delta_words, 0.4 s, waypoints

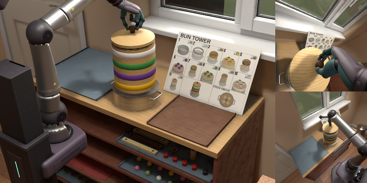R -54 669 1655, 1 100 0, 98 -1 17, 24, tips 15 26 124, 24 64 125, 6 66 125, -10 42 56, -22 42 51. Base. Camera 1045, -2 52 86, 100 5 0

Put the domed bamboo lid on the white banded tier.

R down 12 tipaway 0 close 15t501519494i499492498m500490496r500500500l501499500 B500500500
